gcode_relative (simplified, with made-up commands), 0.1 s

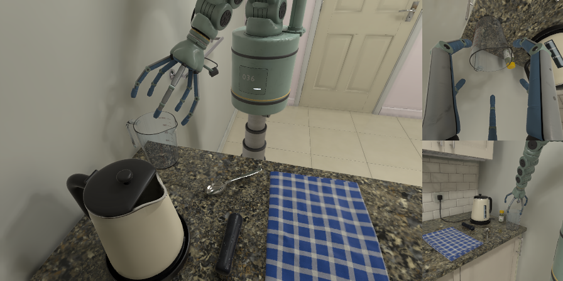R 593 -125 205, 50 -38 -78, 83 -2 55, 150, tips 0 -82 193, 78 -25 194, 47 65 194, -47 65 194, -77 -25 194. Camera 1020 280 522, -68 -39 -63, -46 89 -5

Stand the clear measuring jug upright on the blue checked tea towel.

G91 G1 X0.5 Y-0.7 Z-0.5 A0.0 B0.0 C0.0 S167.0
